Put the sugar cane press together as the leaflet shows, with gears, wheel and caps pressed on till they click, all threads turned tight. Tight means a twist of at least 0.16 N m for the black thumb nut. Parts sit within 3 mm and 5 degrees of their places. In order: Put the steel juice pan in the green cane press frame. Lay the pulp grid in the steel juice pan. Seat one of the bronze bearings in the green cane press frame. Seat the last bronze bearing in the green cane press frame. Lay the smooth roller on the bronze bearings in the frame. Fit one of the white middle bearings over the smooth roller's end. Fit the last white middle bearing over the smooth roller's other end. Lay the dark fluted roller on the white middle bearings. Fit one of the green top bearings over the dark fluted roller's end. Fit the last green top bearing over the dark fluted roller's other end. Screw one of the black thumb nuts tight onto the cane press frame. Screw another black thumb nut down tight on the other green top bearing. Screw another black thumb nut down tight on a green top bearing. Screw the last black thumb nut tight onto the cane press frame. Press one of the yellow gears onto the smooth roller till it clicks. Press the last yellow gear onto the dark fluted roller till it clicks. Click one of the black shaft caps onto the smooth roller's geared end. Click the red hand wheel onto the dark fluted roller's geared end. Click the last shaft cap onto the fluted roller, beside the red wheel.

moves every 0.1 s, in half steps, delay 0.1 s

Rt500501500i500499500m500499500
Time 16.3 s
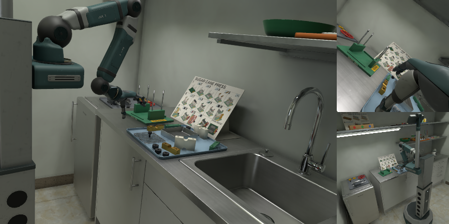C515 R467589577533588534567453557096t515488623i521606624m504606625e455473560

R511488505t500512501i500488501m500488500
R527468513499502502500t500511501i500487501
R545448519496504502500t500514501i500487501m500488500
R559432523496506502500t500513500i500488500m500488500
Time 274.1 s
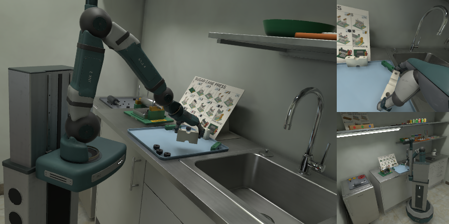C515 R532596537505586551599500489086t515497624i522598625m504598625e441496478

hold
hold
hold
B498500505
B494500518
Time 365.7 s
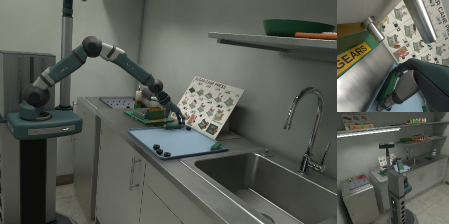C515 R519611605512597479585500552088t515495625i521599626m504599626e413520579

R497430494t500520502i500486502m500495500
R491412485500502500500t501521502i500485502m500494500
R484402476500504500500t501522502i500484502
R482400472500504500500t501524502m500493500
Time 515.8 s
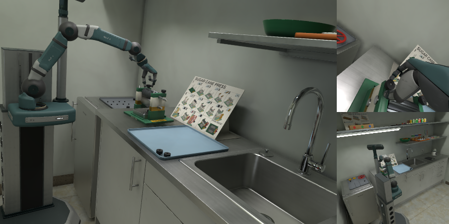C515 R479571667500600500593500538018t510523624i520568625m506544566e372506619

Rt491508500i509492500m500500502
Rt501511500i500489499
Rt510515499i493485496
Rt513516498i491484495m500500501
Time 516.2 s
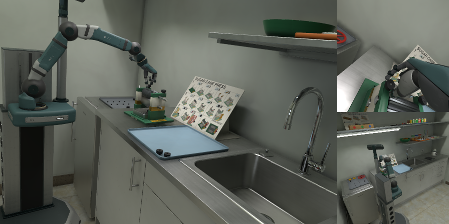C515 R479571667500600500593500538004t500532625i530558625m506544569e372506619

Rt514510499i493488495
hold
Rt514510498i494488495
Ri493488494
Rt514512497
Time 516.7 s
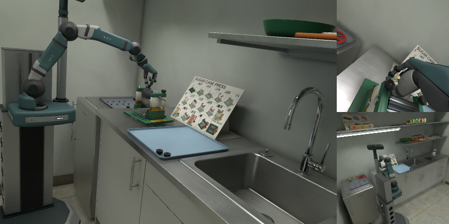C515 R479571667500600500593500538005t503532625i528559625m506544569e372506619

Rt515512496i494488494
Rt515513496i495488494m500500501
Rt515513496i495487495
Ri496487495
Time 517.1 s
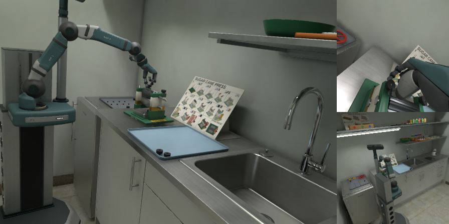C515 R479571668500600500592500538006t504531624i523560625m506544569e372506619

Rt507495501i498504501
Rt506493501i500507500
R501498494t504494501i501507500
Rt498498500i505503500
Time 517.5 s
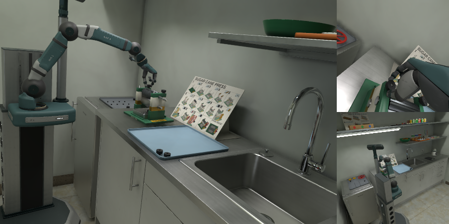C515 R479571668500600500592500538013t508526624i520564625m506544570e372506620

Rt492502500i509498500
R500500500t490506500i511494500
Rt492507500i508493500
Rt499509500i501492499
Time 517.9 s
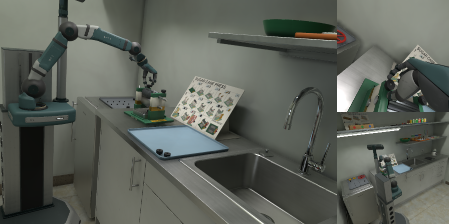C515 R479571667500600500593500538014t502526624i529565625m506544570e372506619

Rt507513499i494487497
Rt512516498i491484495
Rt514510499i493488496
hold
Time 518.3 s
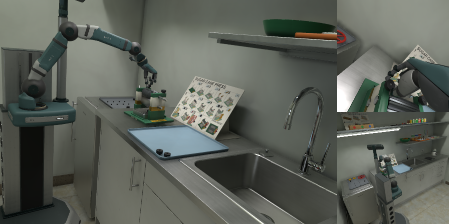C515 R479571667500600500593500538002t501533624i529557625m506544570e372506619

Rt514510499
Ri493488495
Rt513511498
Ri494488495
Rt514512498i495488495
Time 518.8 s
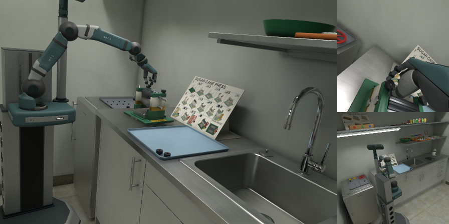C515 R479571668500600500593500538005t502531624i526559625m506544570e372506619

Rt514512498
Rt514513497
Rt503498500i499503500
Rt501496500i501506500
R500498496t500495500i502506500
Ri503503500
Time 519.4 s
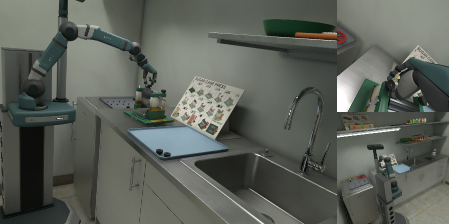C515 R479571668500600500593500538011t503528624i525563625m506544570e372506620

Rt496500500i504500500
Rt495503500i505497500
Rt495505500i505496500
Rt499506500i502494499
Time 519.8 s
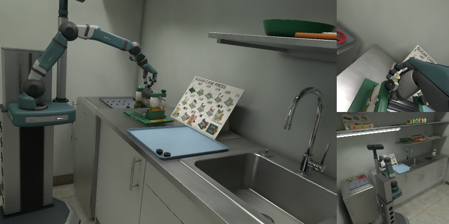C515 R479571667500600500593500538011t499527624i530563625m506544570e372506619

R500500500t506510500i496490498
Rt512514499i492485496
Rt512515498i491485495
Rt514509500i493488496
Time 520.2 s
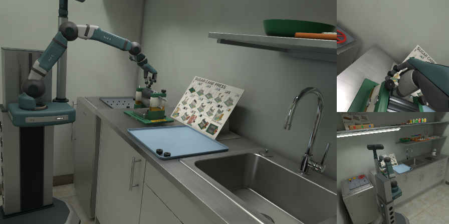C515 R479571667500600500593500538002t501533624i530557625m506544570e372506619

Rt514509499
Ri494489495
hold
Ri494488495
hold
Rt513511498
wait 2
Rt507510498i496491496
Rt501501500i500500499
Rt498496500i503505500
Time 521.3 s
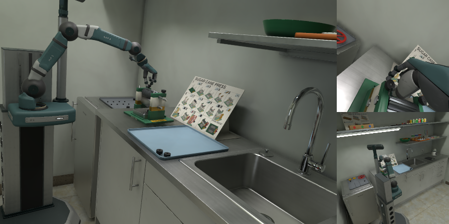C515 R479571667500600500593500538005t502532624i527559625m506544570e372506619

Rt500494500i501506500
Rt505493500i496507500
Rt510493500i490506500
Rt513495500i488504500
